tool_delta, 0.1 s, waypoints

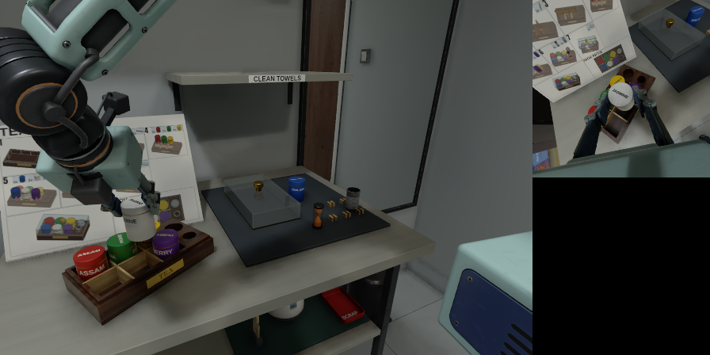R -225 223 445, -8 74 66, 99 -1 14, 48. Camera 393, 0 36 93, 100 0 0

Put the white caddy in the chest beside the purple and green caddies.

R477489518501500500490
